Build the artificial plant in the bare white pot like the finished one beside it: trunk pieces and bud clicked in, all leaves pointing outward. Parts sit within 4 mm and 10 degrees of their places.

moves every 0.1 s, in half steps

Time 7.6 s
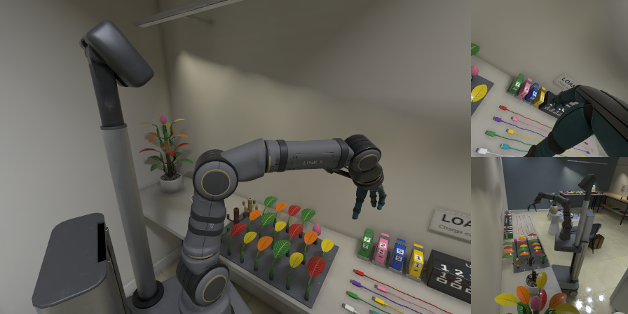C519 R588585380500600500586500551081t513490603i518589604m503590605e490545355

R502500499
R502494499
R502480499e500482500
R500462500e500464500
R500446500e500448500
R500440500e500442500
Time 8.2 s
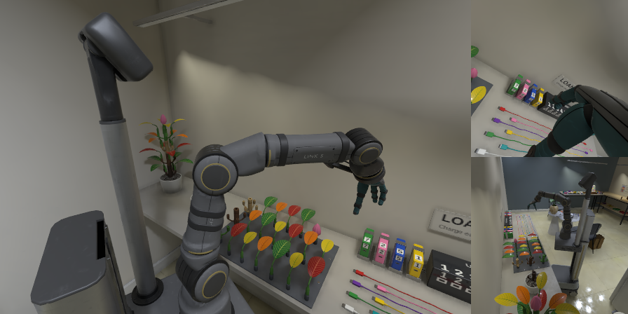C519 R588580379500600500586500551081t513490603i518589604m503590605e490541355

R502446499e500442500
R502462499e500454500
hold
hold
hold
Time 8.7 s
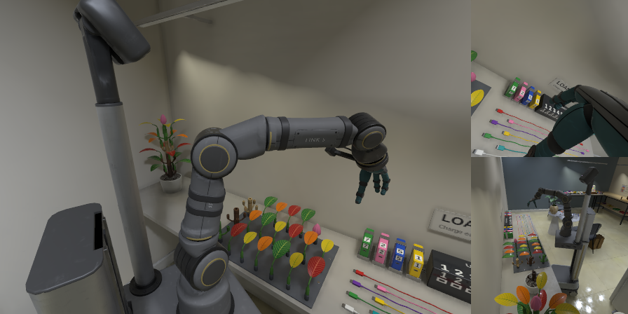C519 R588573379500600500586500551081t513490603i518589604m503590605e490533355

hold
B500501501
B501507506
B503519515
B504532525
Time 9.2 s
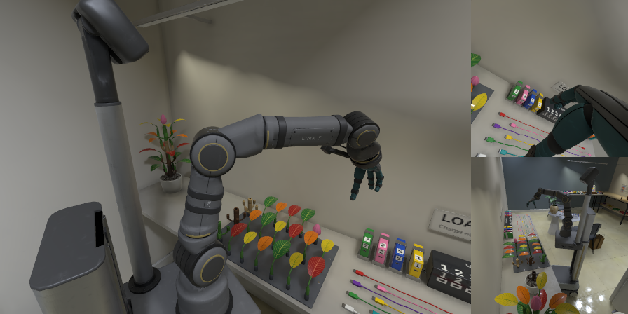C519 R586573386500600500584500554081t513490603i518589604m503590605e489533358

B505544534
B506554542
B507561547
B507565551
B506567553
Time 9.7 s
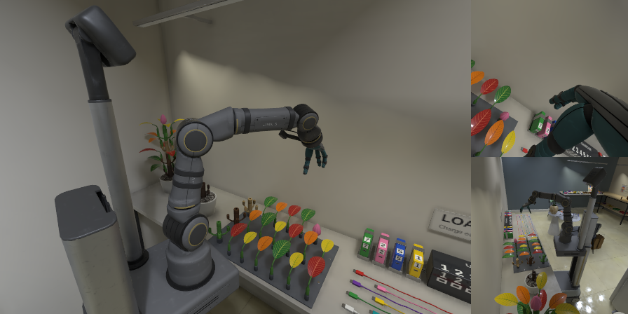C519 R564573432500600500575500566081t513490603i518589604m503590605e474533386

B506566552
B506562549
B506556543
B506547536
B505535528
